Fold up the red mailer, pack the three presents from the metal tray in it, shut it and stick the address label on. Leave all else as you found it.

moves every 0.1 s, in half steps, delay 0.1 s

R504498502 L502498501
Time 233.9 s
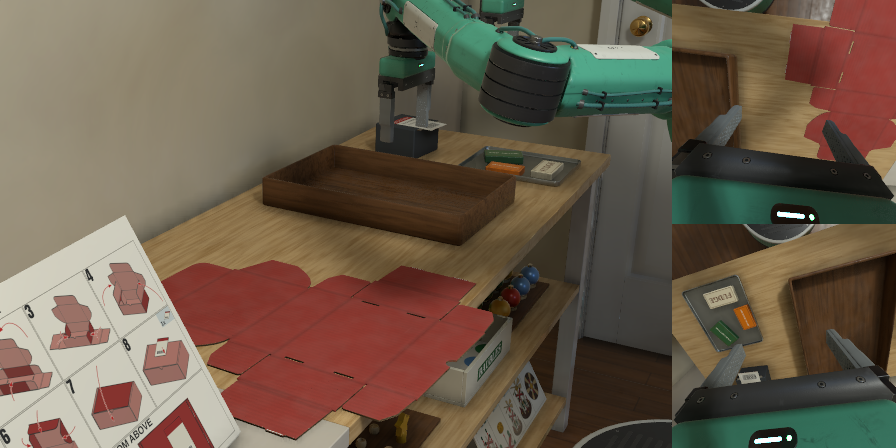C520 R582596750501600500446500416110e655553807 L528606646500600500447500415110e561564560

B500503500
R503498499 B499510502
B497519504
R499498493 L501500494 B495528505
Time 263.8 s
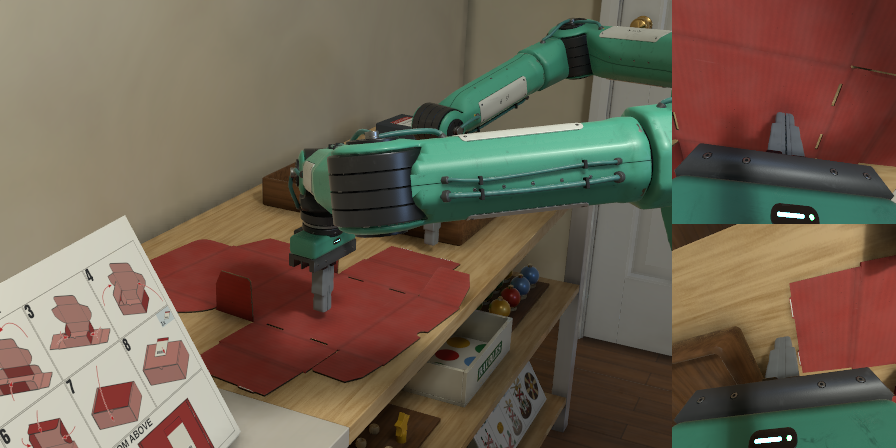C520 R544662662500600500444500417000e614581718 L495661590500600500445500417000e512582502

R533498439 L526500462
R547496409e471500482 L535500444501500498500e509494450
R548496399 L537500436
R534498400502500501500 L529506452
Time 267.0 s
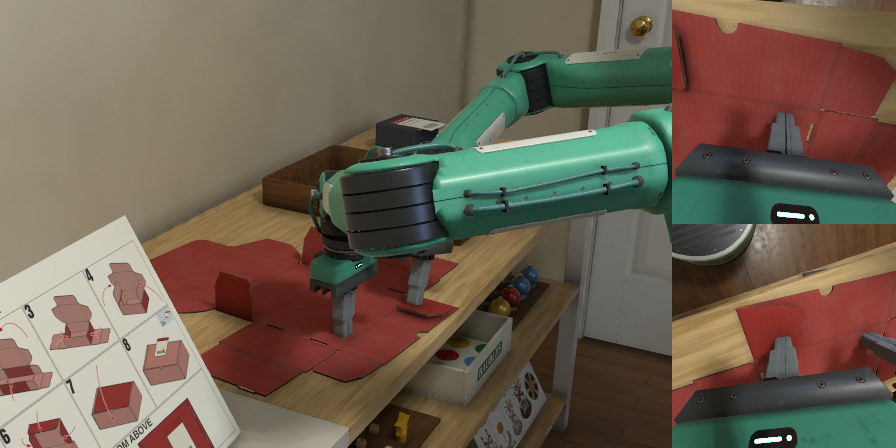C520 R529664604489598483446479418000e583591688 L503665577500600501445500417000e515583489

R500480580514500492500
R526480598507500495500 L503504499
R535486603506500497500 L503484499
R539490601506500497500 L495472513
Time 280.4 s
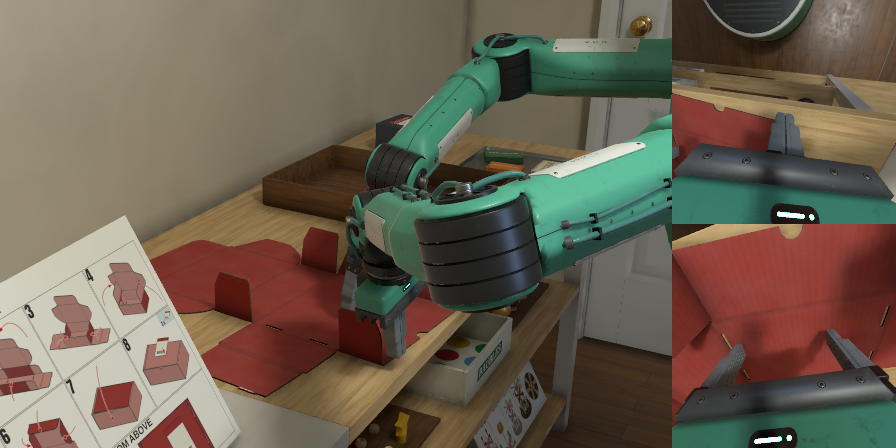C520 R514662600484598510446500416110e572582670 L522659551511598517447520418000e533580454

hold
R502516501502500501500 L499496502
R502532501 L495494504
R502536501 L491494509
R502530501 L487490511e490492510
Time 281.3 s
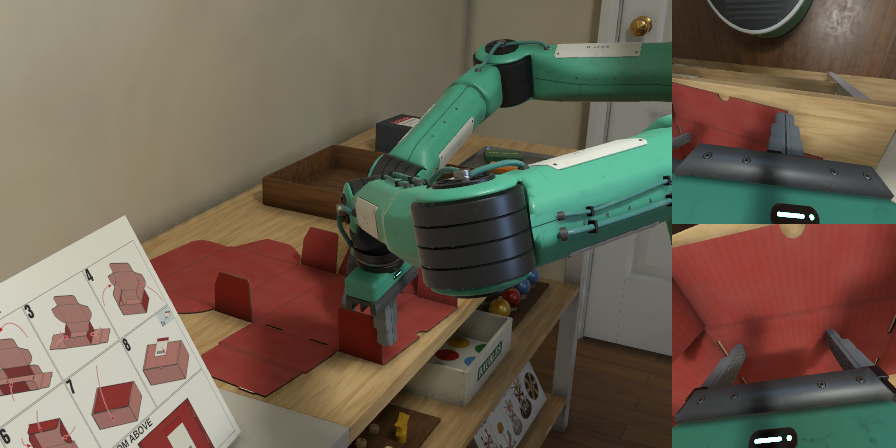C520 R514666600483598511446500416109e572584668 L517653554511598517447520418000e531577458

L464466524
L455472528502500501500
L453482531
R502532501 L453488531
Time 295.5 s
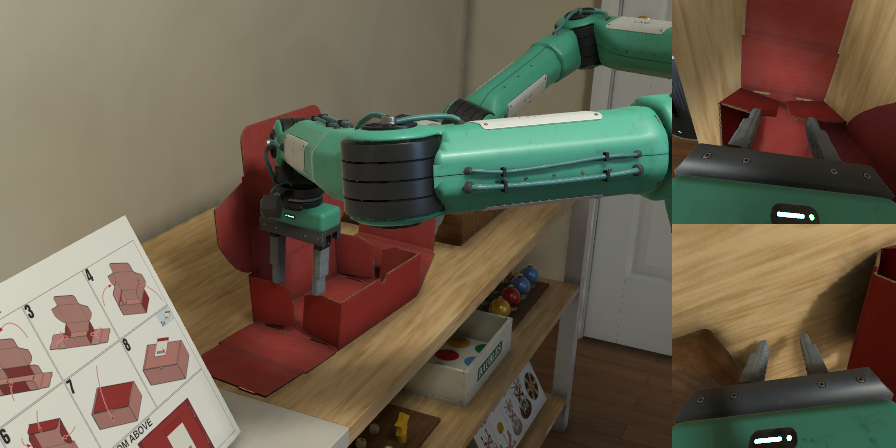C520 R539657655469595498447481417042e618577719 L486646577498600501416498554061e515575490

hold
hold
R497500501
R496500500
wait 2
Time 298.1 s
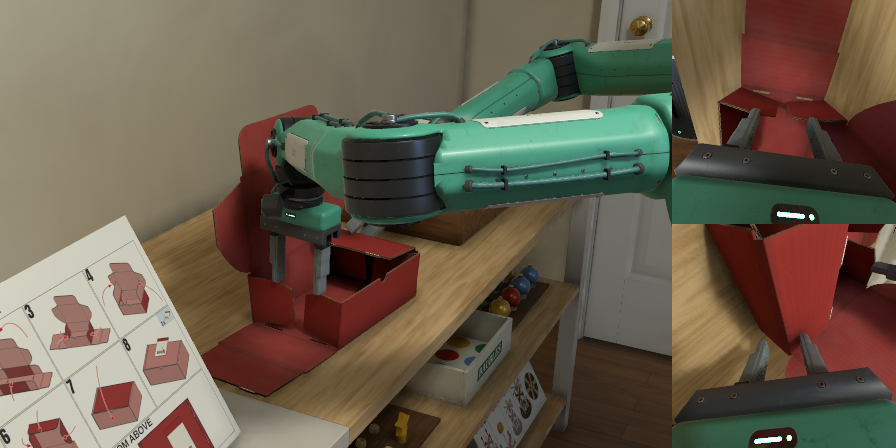C520 R508647629434573484455444430042e602589707 L487646577498600500416498554063e515575491

R491518484526500482500
R495522493529500480500
R499524497529502480500
R500528500529500480500
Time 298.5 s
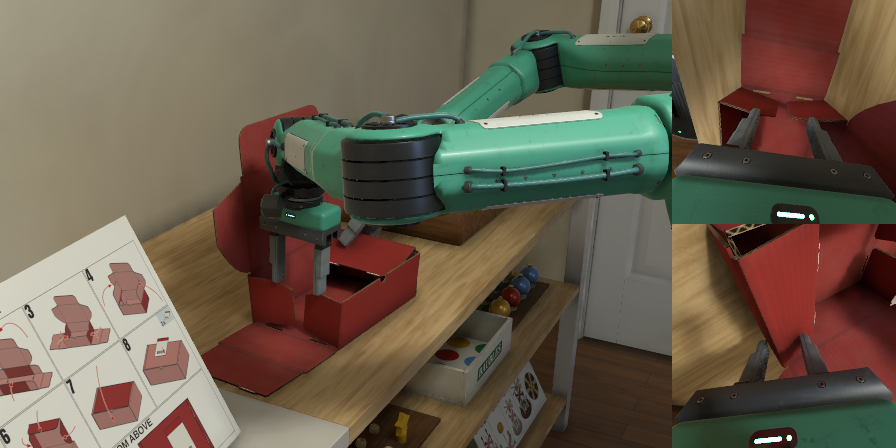C520 R507651626444583501448466421042e591584699 L487646577499600500416498554063e515575491

R503530504528500481497
R503530504526500482500
R501532503523500483497
R501532503521500486500
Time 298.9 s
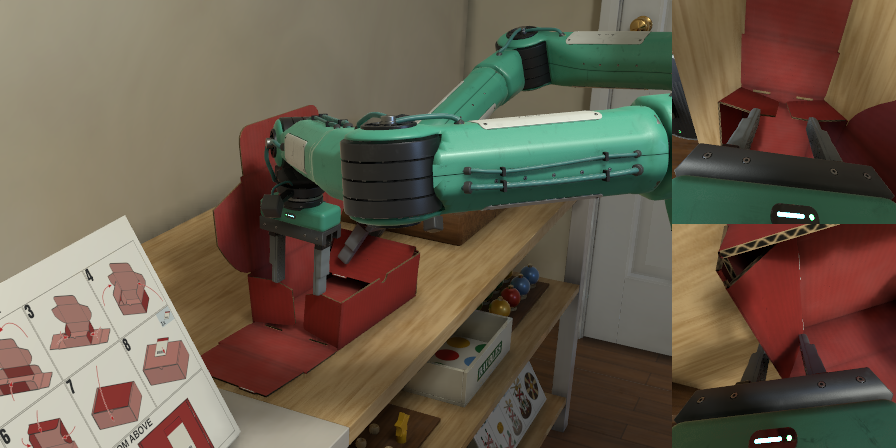C520 R507657627455588517446489417037e583582689 L487646577499600501416499554063e515575491

R503530506517500489488
R506520510511500492500
R504510509505500496490
R507504513502502496488
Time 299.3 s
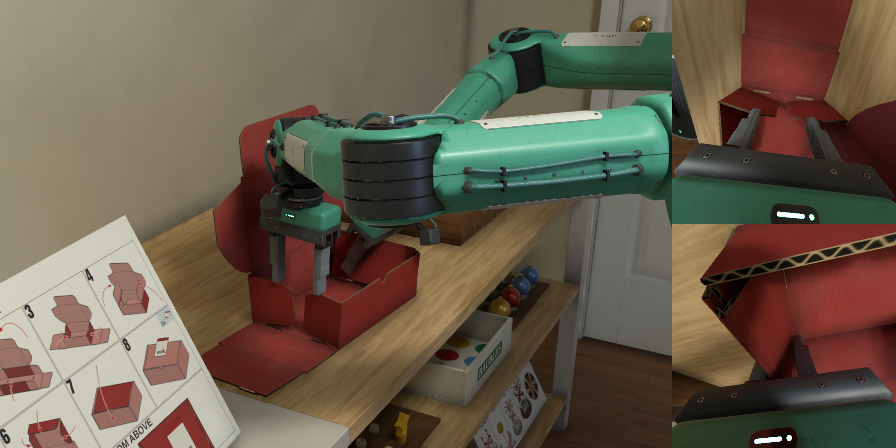C520 R508661628460588525446500416018e581582686 L487646577499600500416499554063e515575491

R503500511500500500493
R502498508500500500500
R501496507
hold
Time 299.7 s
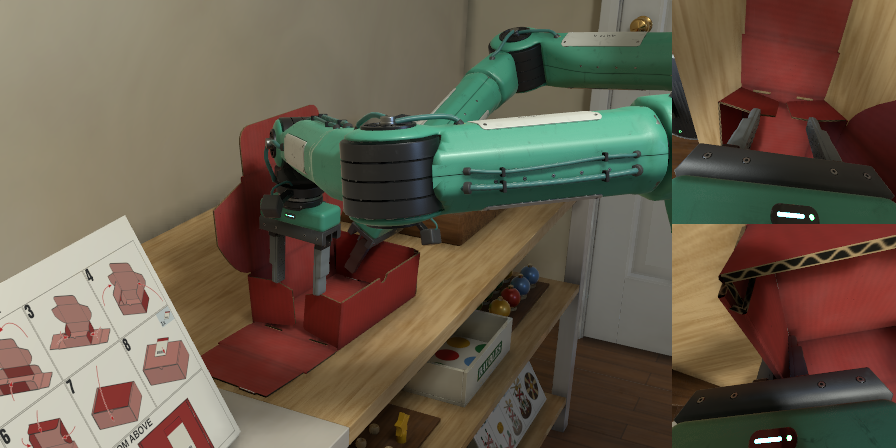C520 R508661629460588525446500416012e581582687 L486646577499600501416499554063e515575491

R502496505
hold
hold
R500500500500500500500 L500500500500500500500
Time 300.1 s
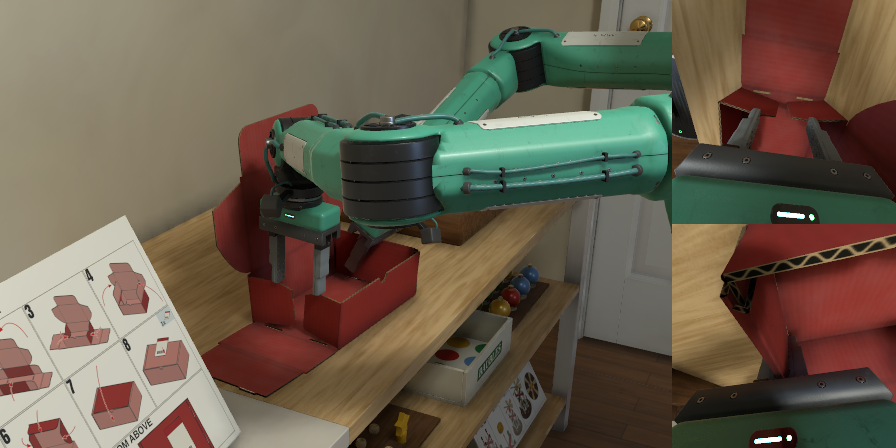C520 R508660629460588525446500416011e581581687 L486646577499600501416499554063e515575491

hold
hold
hold
hold
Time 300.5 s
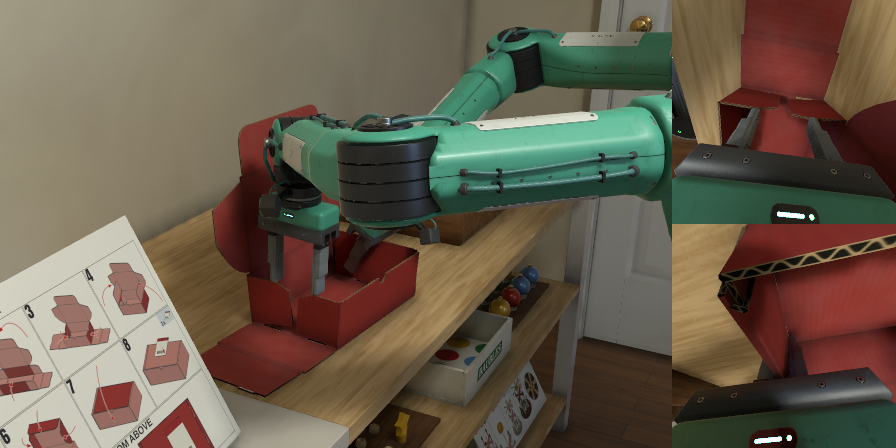C520 R508661629461588525446500416011e581581687 L486646577498600501416498554064e515575490

R504496505500500500496 L507514499499500497500
R507496508 L508524498497500496500
R505506507500502500497 L509526496
R502516505
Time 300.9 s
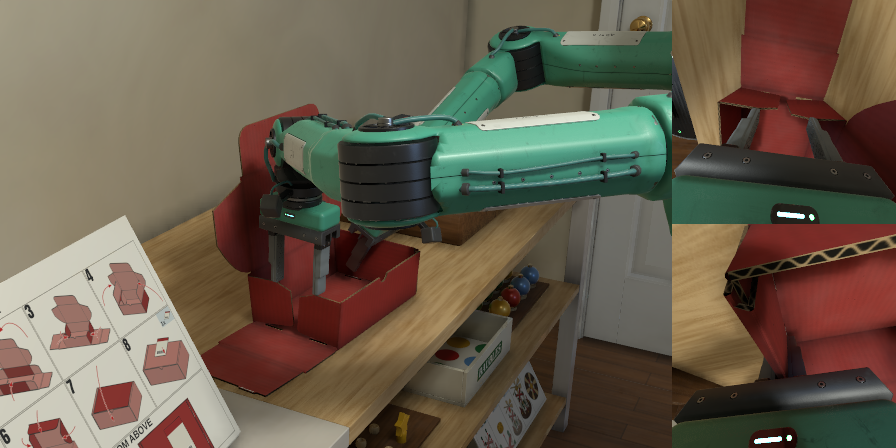C520 R509661630461588526446500416008e581581687 L486646578498600501416498554064e515575490

R500524504499500502500
R500534504
R500544504
R503550504500500500503
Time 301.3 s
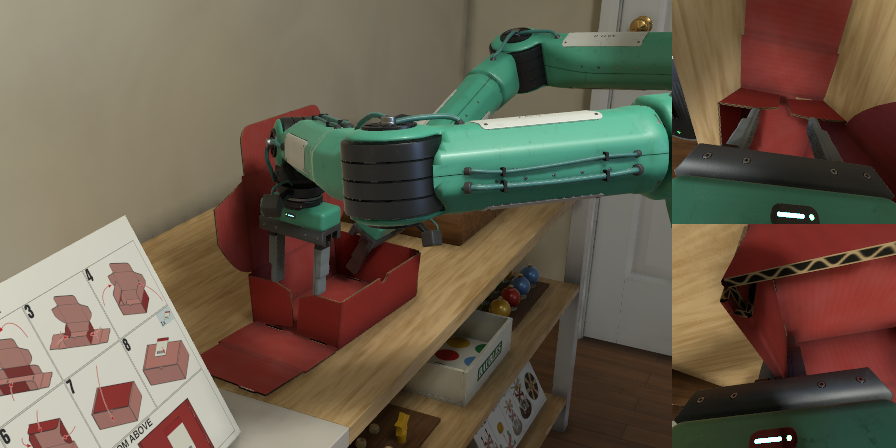C520 R509662630460588526446500416009e582582687 L486646578498600501416498554064e514575491

R503552504
R503552504 L507526495498500495500
R501546507
hold
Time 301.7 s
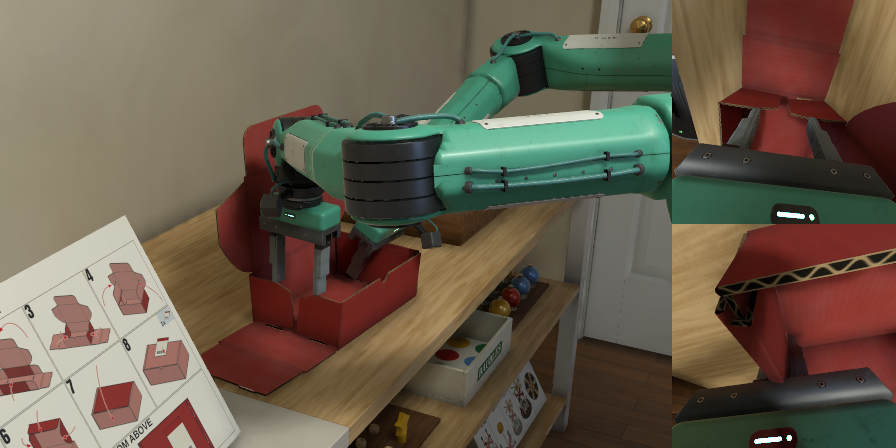C520 R509664629463590523446499416012e582584687 L487646577499600500416499554063e514575491

hold
R498526508508500507503
R497508510
R496492507
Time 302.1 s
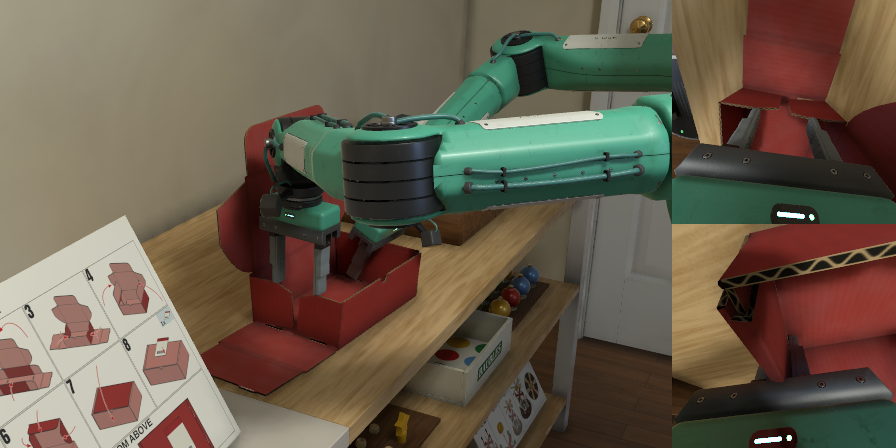C520 R510663629463590523446499416015e582583687 L487646577500600500416500554063e514575491

R496480507
R497482505
R499488502
L505526496
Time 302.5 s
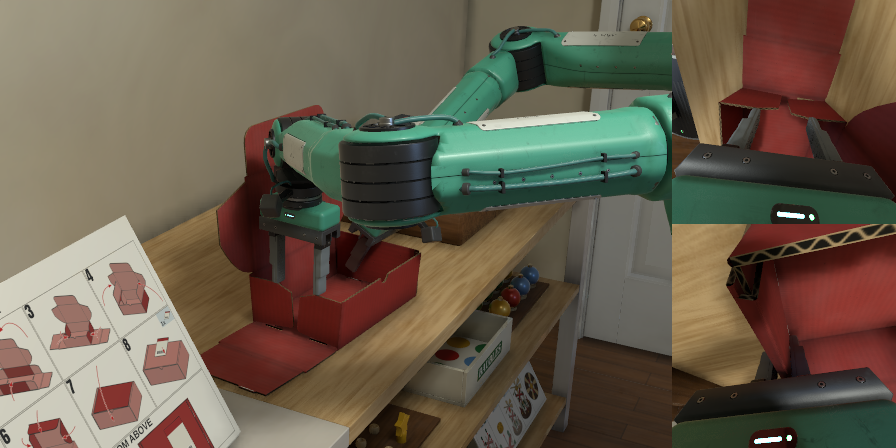C520 R509660630461588525446500416015e582581688 L487646577500600500416500554063e515575491

hold
hold
R501500498500500500492
hold
hold
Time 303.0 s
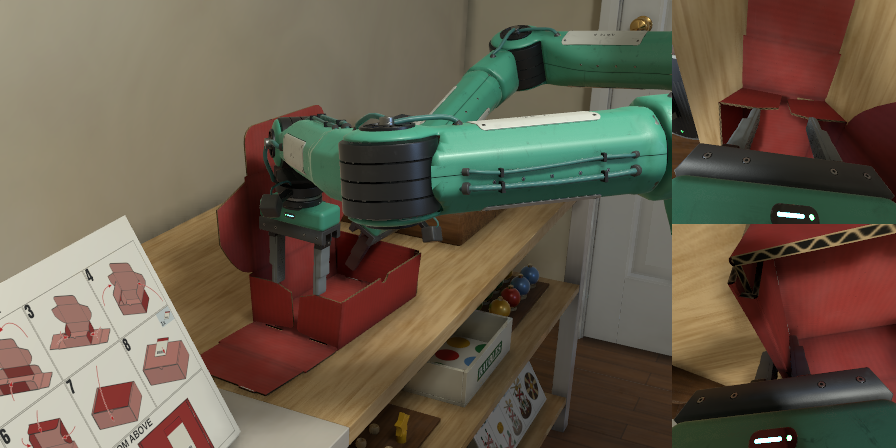C520 R509660630460588525446500416009e582581687 L487646577500600500416500554063e515575491

R502500501500500500497
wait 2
R502510501
R502520501
R501532503
R501544503
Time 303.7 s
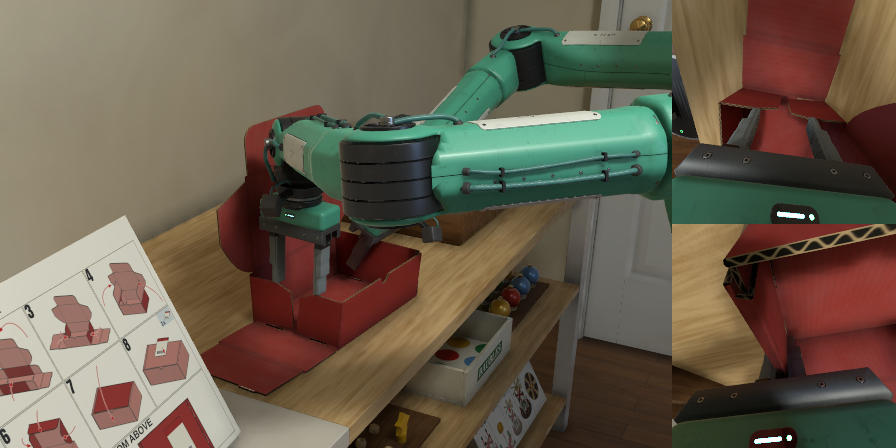C520 R509660630460588526446500416008e582581687 L487646577499600500416500554063e514575491

R501554503
R501558503498500499510
R502554501
R501554503
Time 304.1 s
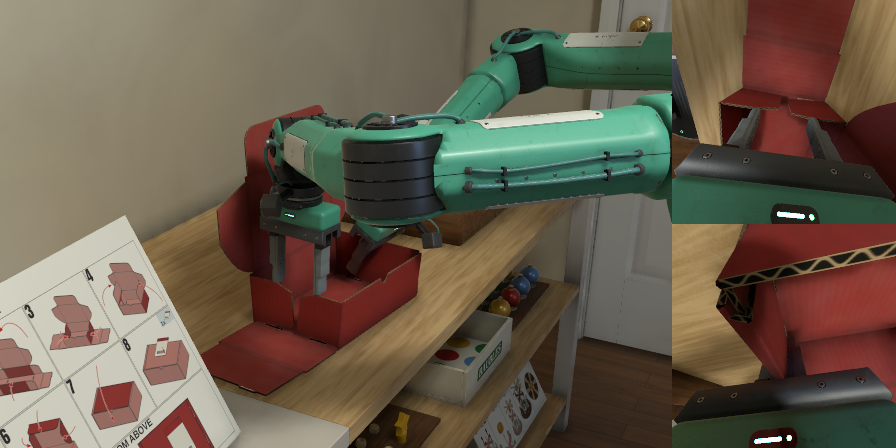C520 R509663630460588526446500416019e582583687 L487646577500600500416500554063e514575491

hold
hold
R498542508506500506490
hold
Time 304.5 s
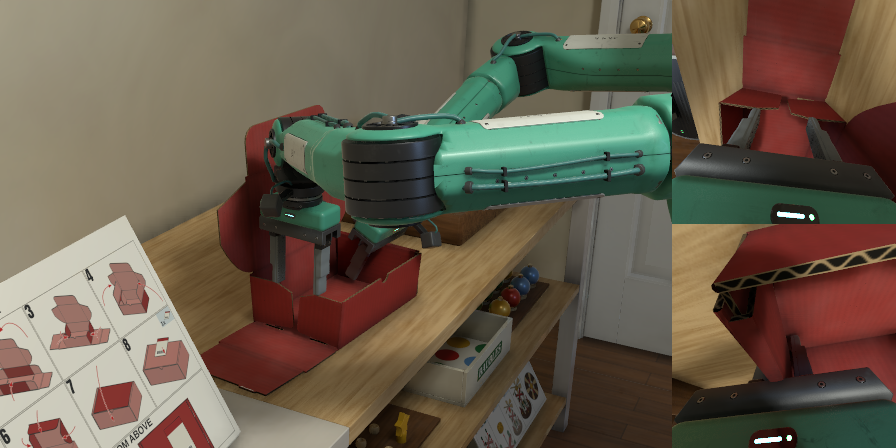C520 R509664629463590522446499416017e582584687 L487646577500600500416500554063e514575491

hold
hold
hold
R496524507 L504498489499492497500
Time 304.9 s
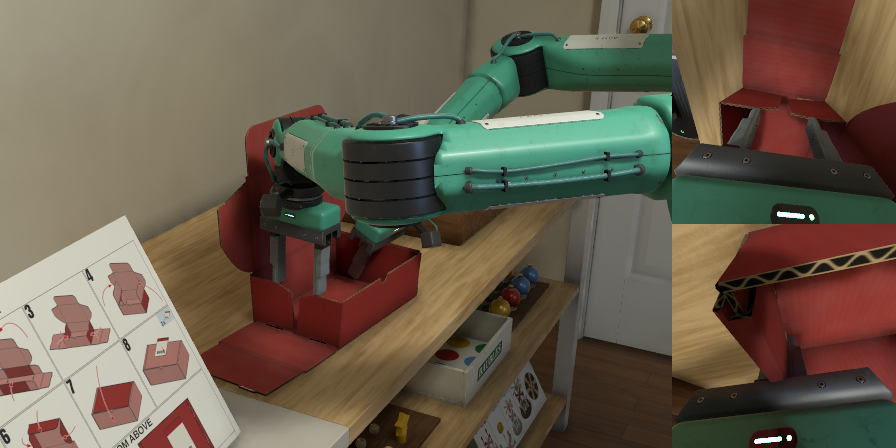C520 R510664629464590523445500416010e582584687 L487646577500600500416500554063e514575491

R495510509 L503476479501482498460
R495508509 L490474472502472501460
L483488468500468500460
R499510506 L478502465500466500464e507498479
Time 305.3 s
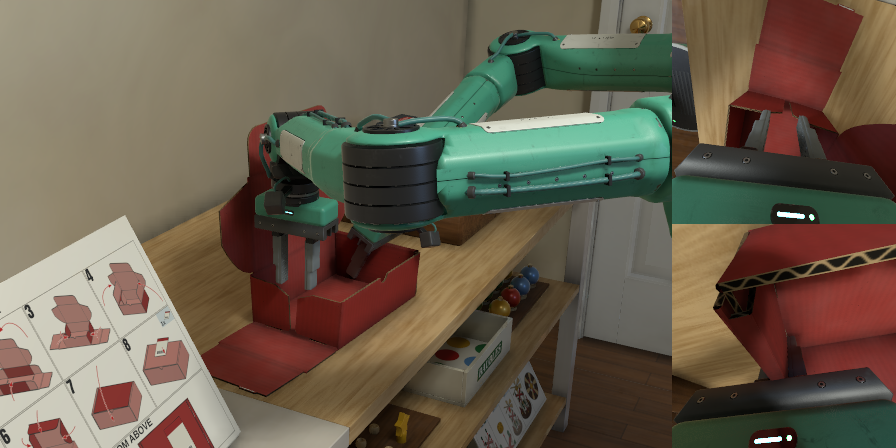C520 R509663630463590524446500416010e582583687 L485643571501600500407501538019e516574486

L476506464500464500500e508496477
L476504464500464500500
L475504466500464500500
L475506466500466500500
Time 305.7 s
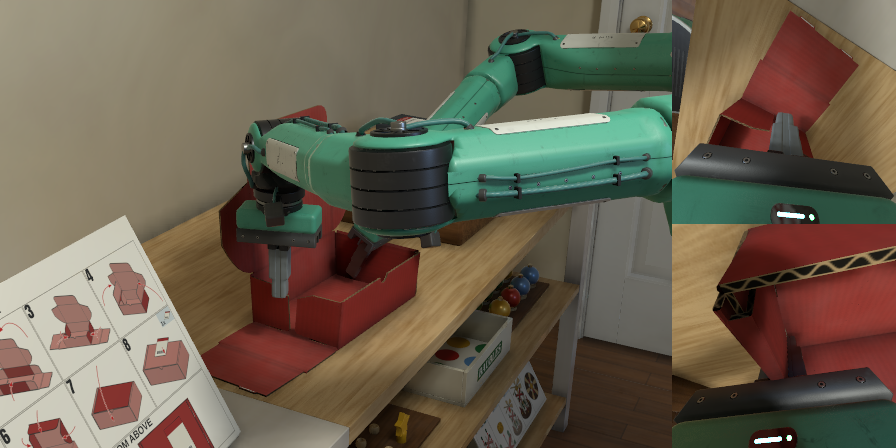C520 R509663630462589524446500416010e582583687 L479644563501600500401501511000e518574481

L473506465500466500500
L475506466500464500500
L475506466500464500500
L476506464499466502500
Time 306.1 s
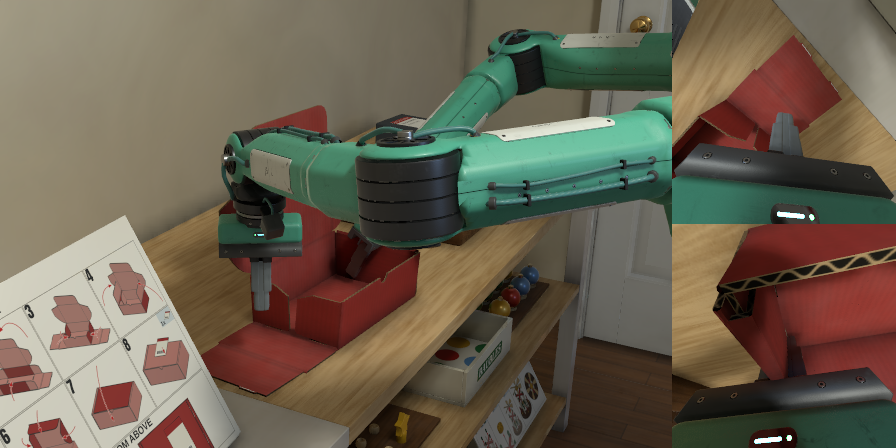C520 R509663630462589524446500416009e582583687 L473646555501600501401501484000e520575477

L476506464499466502500e503496490
L476506464500464500500
L475504466500464500500
L475504466500466500500
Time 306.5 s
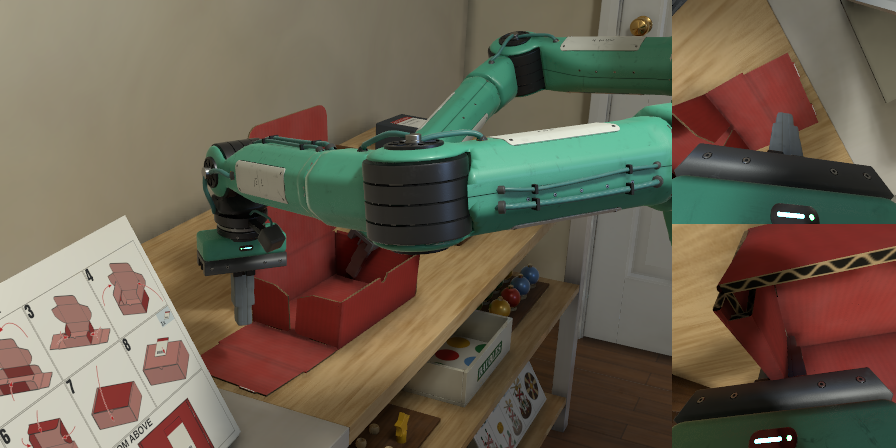C520 R509663630462589524446500416009e582583688 L468647547501600501409501458000e521575473

R502512505 L477510467500466500500
L480518473500466500500
L486528479500466500500
L489534483499464502500
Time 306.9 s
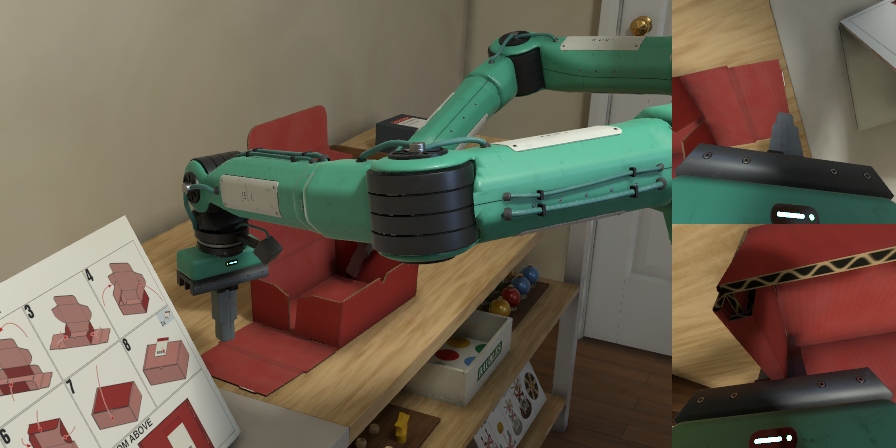C520 R509663630462589524446500416009e582583688 L463651541501600501423501436000e522577472

L492538486499464502500
L493540487500466500500
L493538487500468500500e497512510
L498524492500480500500
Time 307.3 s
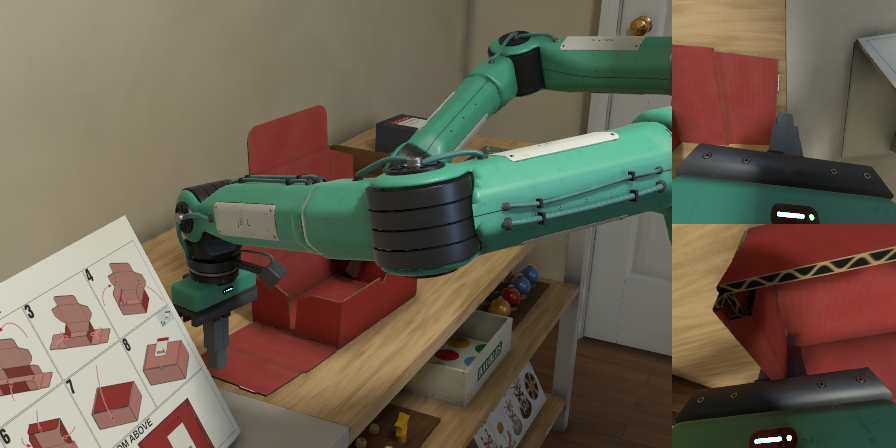C520 R509663630462589524446500416009e582583688 L461660537501600501443501418000e522580472

hold
L501500503
hold
L502500501
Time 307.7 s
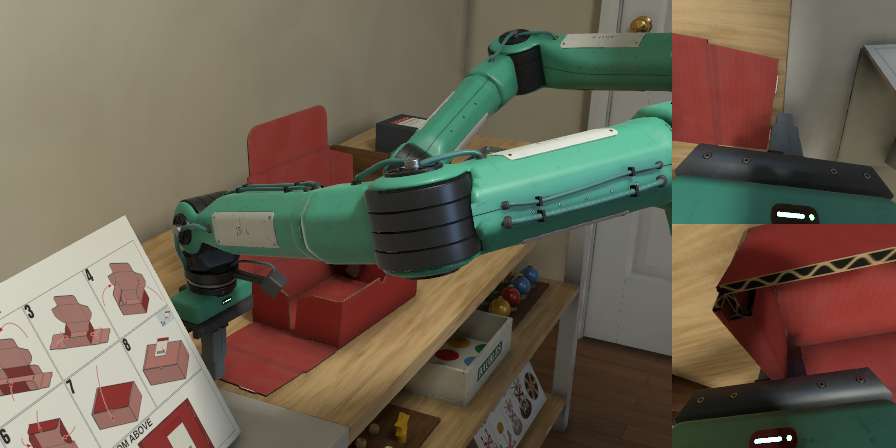C520 R509663630462589524446500416009e582583687 L461661537501600501445501416000e522580472

L502512501497498501500
L502524501
L504522505499498502500
L506512506
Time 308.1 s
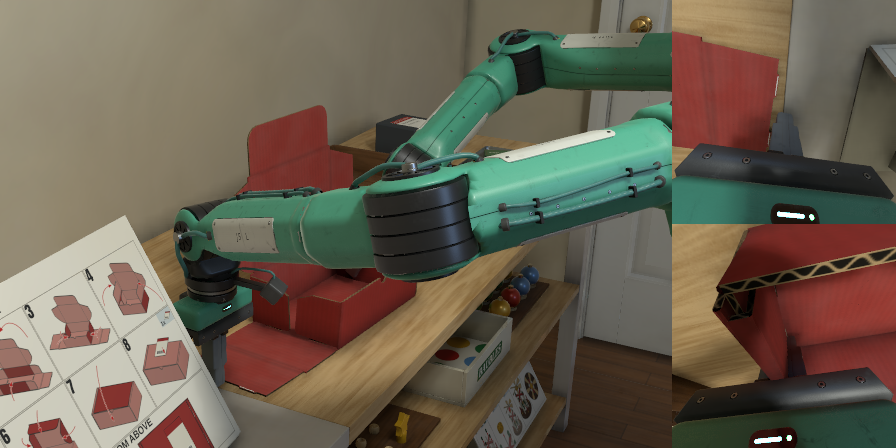C520 R509663630462589524446500416009e582583687 L461665537500600500446500416000e522582473

L507502508
L509498512
L508492514
L505486507
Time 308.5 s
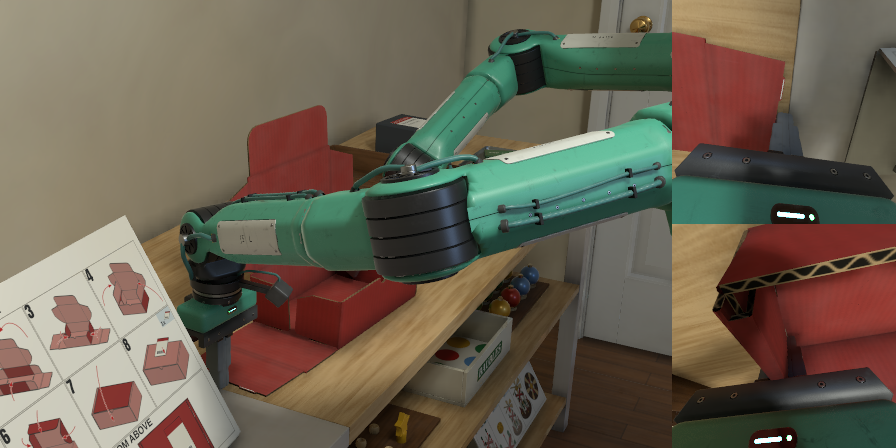C520 R509663630462589524446500416009e582583687 L462665539500600500447499415000e522582474

L504478505
L505472507501500498500
L508466511505500496500
L511462517511500492500
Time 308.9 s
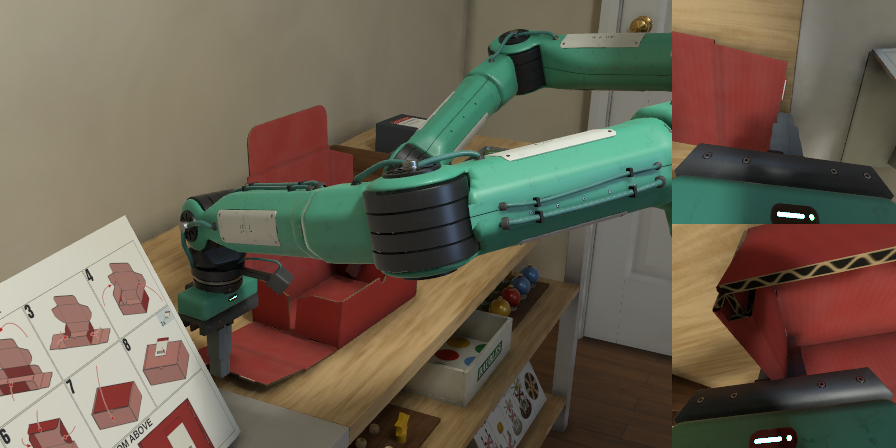C520 R509663630462589524446500416009e582583687 L462660539501600501447501415000e522580473

L516460525517500489500
L520462529521502486500
L523470533524502486500e503500495
L526480537525500484500e500504500
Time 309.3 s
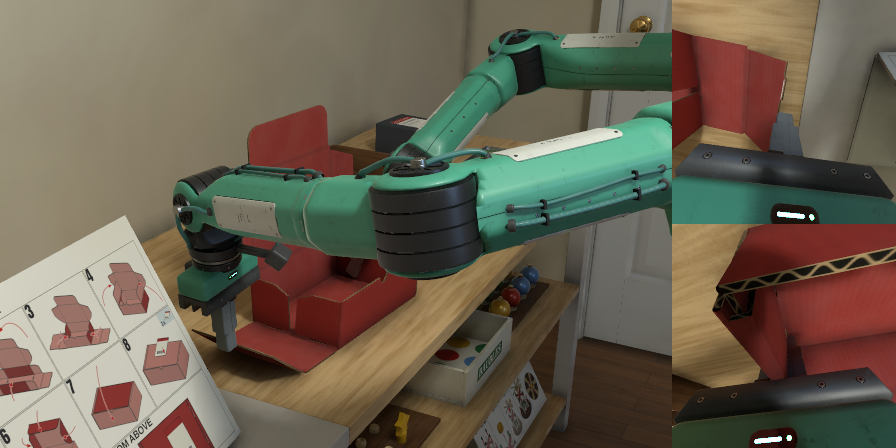C520 R509663630462589524446500416009e582583687 L465652544509598515447517417000e523579470

L527490542525500484500e497508505
L525496541521500486500e500516504
L526504537e498516508
L522514530e496512511
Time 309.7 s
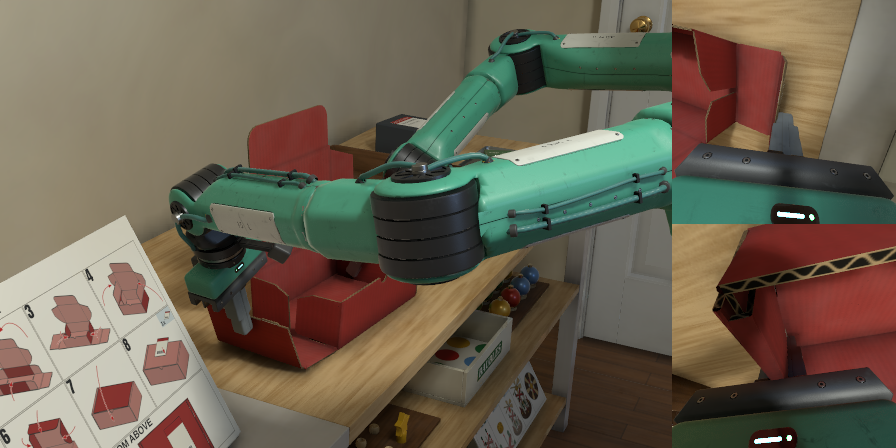C520 R509663630462589524446500416009e582582687 L470651552518594528450533420000e523581471

L513530518490500506500e489504521
L503546504479500514500
L499554497472502519500
L498550495472500519500
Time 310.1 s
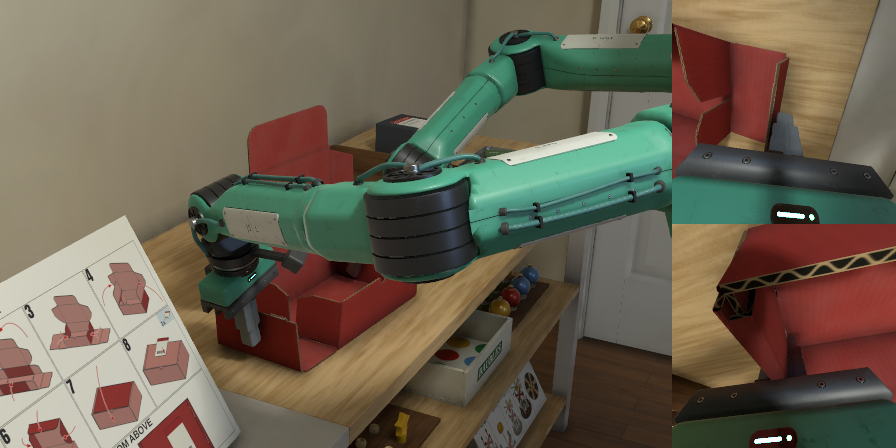C520 R509663630462589524446500416009e582583688 L471660554510598515447518417000e521582475

L499530497482500513500
hold
L501500498
hold
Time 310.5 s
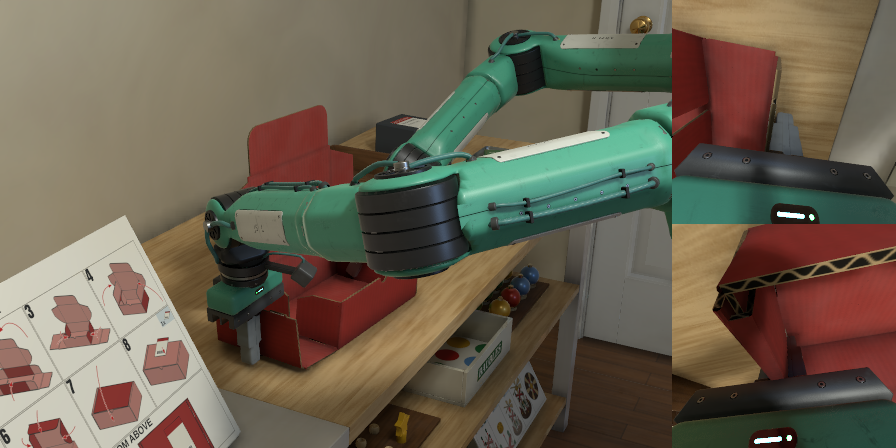C520 R509663630462589524446500416009e582583688 L471664553505600507447509416000e520582477

hold
hold
L502506501490500506500
L503510504485500510500
L508504511489500508500
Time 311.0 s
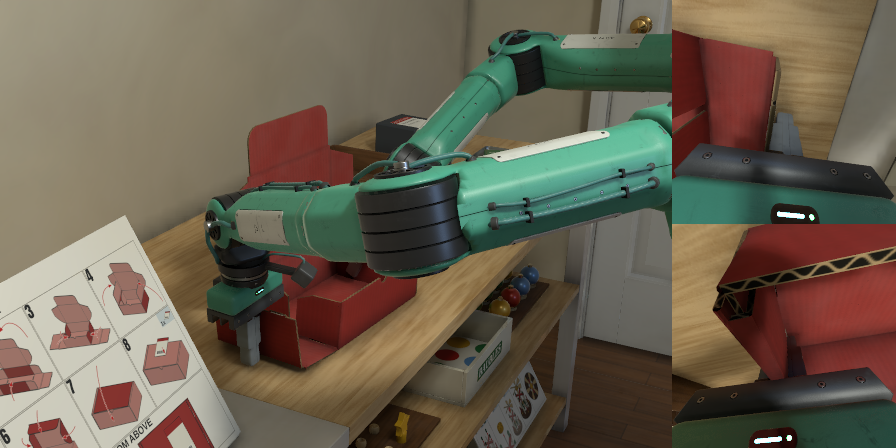C520 R509663630462589524446500416009e582583688 L471665553502600503446504416000e519582479

L508498514
L506492510
L505482507
L505474507
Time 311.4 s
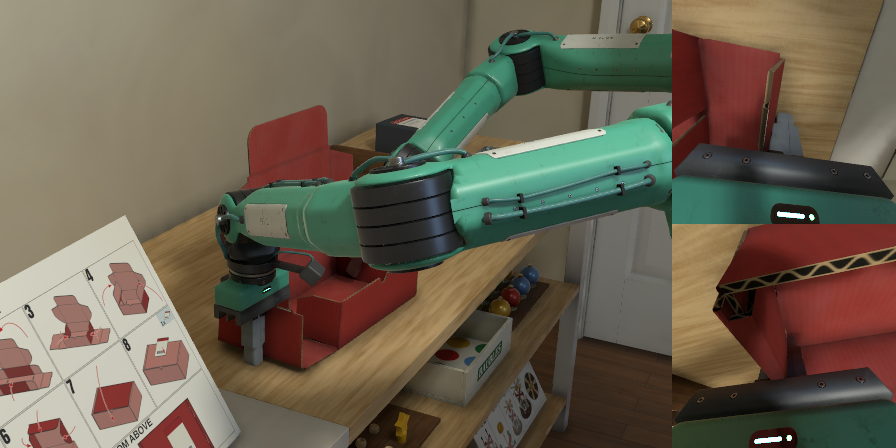C520 R509663630462589524446500416009e582583688 L472664554500600500447500415000e519581480

L505470507503500499500
L508464511516500500500
L509458516530500498500
L507458520535498499500e520498459
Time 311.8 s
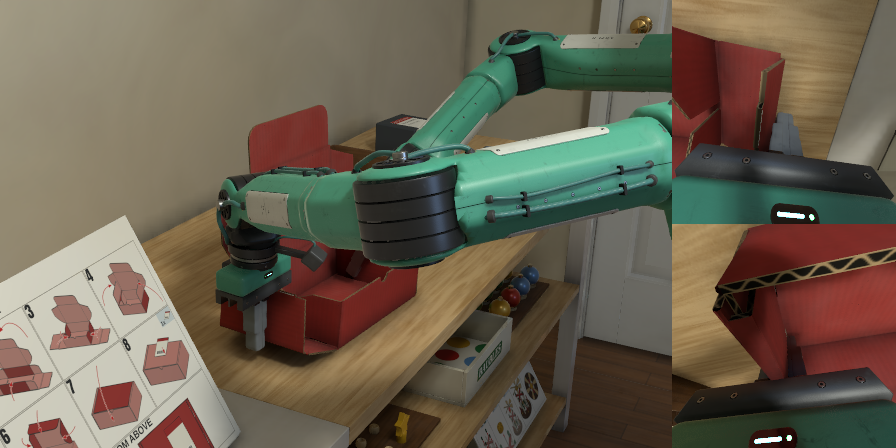C520 R509663630462589524446499416009e582583688 L473658556500600508447507416000e521580474

L504462523535496499540e519500465
L499472522530496498540e513504475
L500486521523496499540
L501490523520498502523
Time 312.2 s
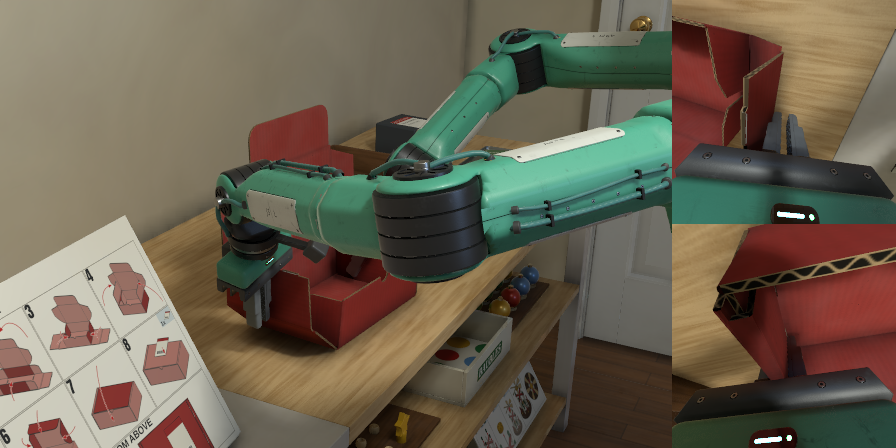C520 R509663630462589524446500416010e582583688 L473651560501595531449527418030e524581468

L502490526521496503500
L503490536528494504500
L506488547533490502500
L501480544535488503500
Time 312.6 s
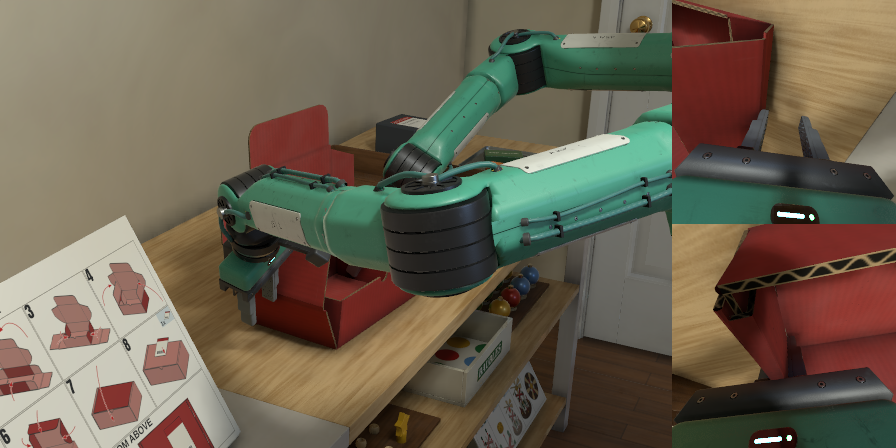C520 R509663630462589524446500416009e582583688 L473649567497588548451541423042e526584465

L497476535533488502500
L498480533530490503500
L506488535525490504500
L511498538514492503500e496504507
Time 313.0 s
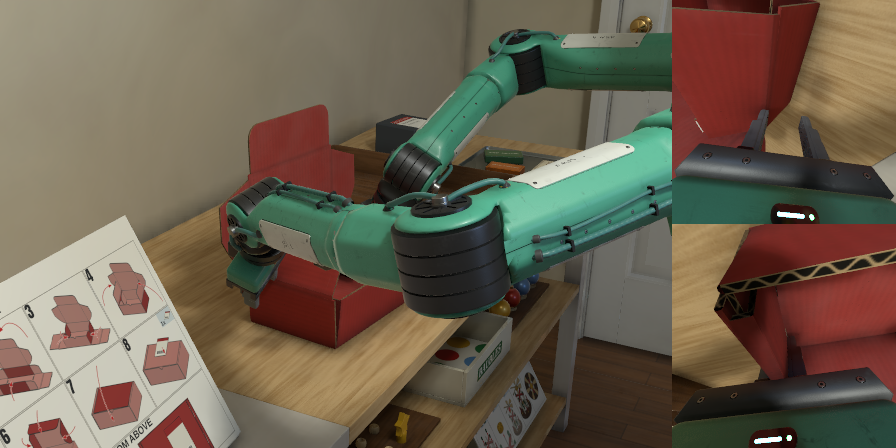C520 R509663630462589524445500416009e582583687 L473645575491574567456557431042e529587462

L516506538
L518506535495500504500
L519510528486502508500
L517514523477502513500
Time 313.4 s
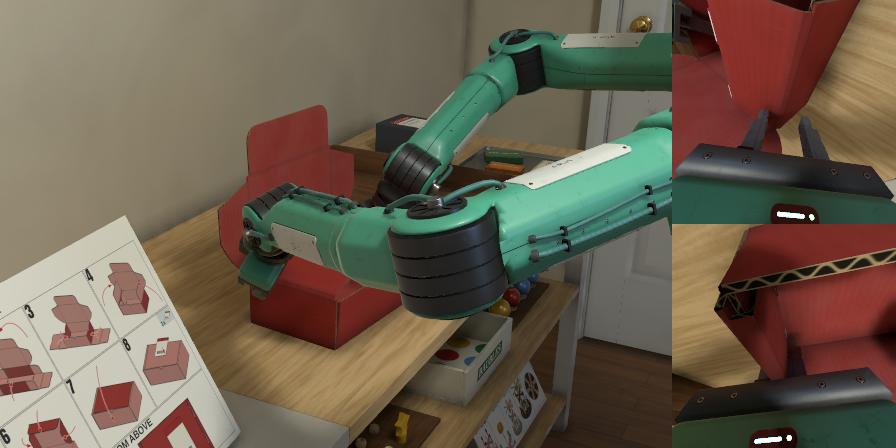C520 R509663630462589525445500416009e582583687 L476645582487572568456557431042e526586466

L512518516474500515500
L507520508470500518500
L504526502469500519500
L500530500469500519500
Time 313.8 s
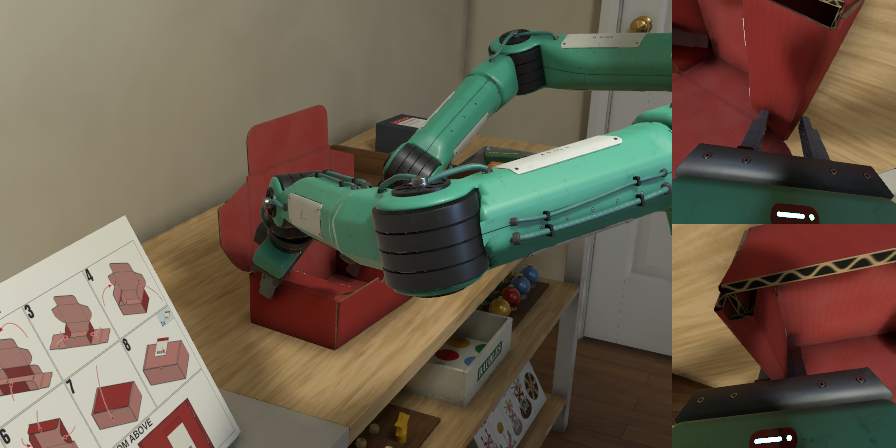C520 R509663630462589525445500416009e582583687 L478648584478582553450537421042e522583472

L499530497470500518497
L497530496473500517497e484494534
L499530497475500516495
L497528496479500514497
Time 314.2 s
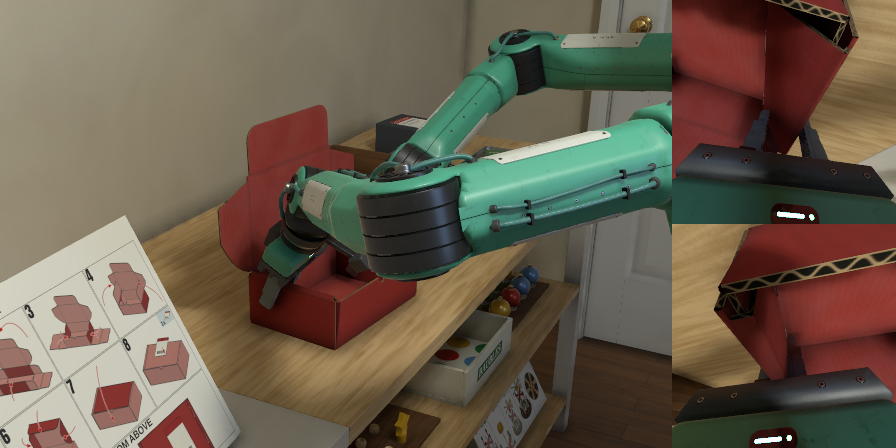C520 R509663630462589525445500416009e582583687 L477655584466587535447513416035e519583480

L497528496484500509491
L497516494490498506500
L495504488494498503484
L493500487496500503500
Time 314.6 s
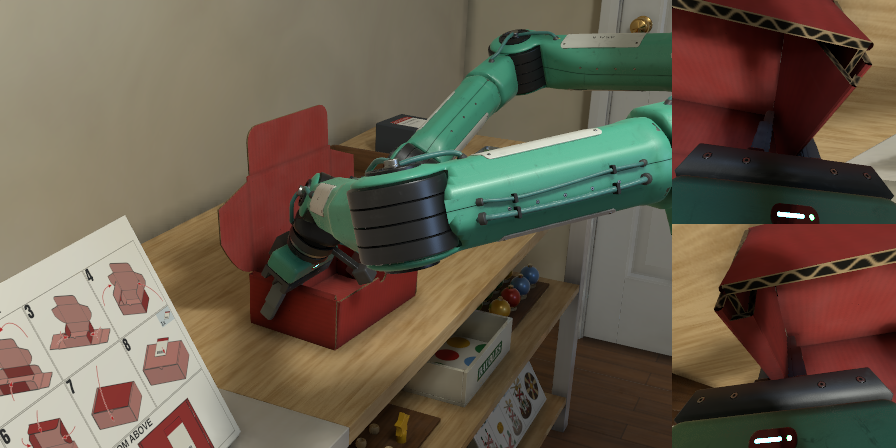C520 R509663630462589525445500416009e582583687 L476659583460588525447501415019e518584482

L495498493
L492496493
L494494494
L494494494499498502493
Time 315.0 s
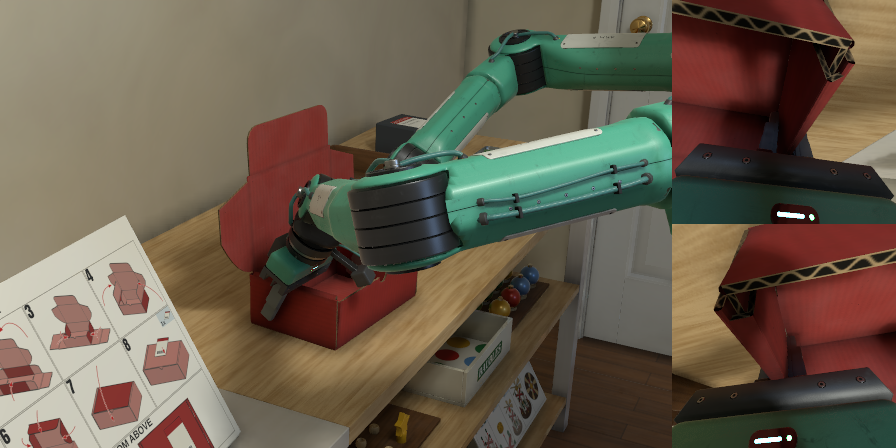C520 R509663630462589524445500416009e582583687 L476659582461588525446500416014e518584482

hold
hold
hold
L497494501500500500497
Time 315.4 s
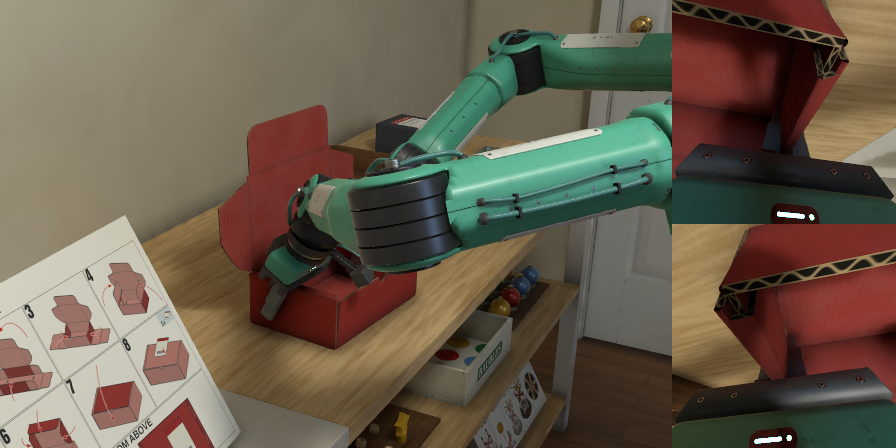C520 R509663630462589524446499416009e582583687 L476659581460588525447499415009e518583482

hold
L498496499
hold
hold
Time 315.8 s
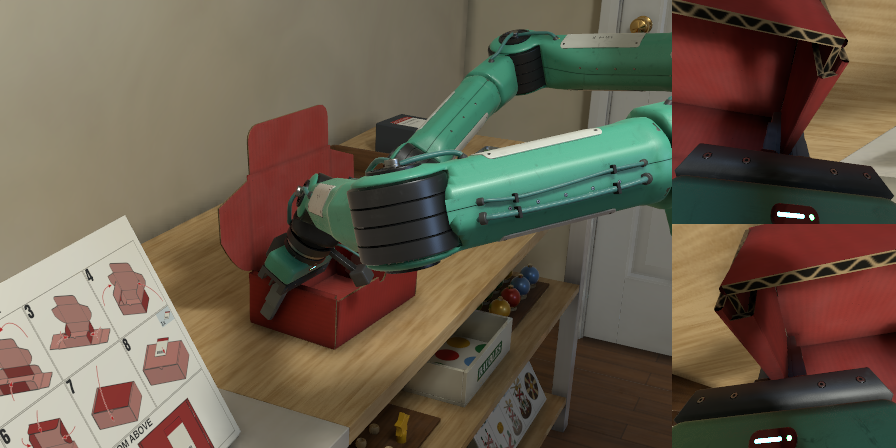C520 R509663630462589524445499416009e582583687 L475659581460588524446499416008e518583482

L498504499
L498514499
L498524499
L498536499
